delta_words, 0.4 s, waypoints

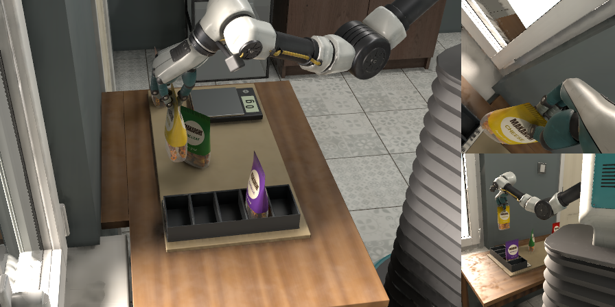R -99 678 1075, -7 97 25, -95 0 -30, 0, tips 15 37 124, 22 52 126, 4 52 124, -12 49 122, -28 49 109. Base. Camera 991, 1 60 80, 100 -2 0

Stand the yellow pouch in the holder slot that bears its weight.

R right 1 up 1 tipaway 0t500513496i498491497m500500500r500497499l500500500 B520543501
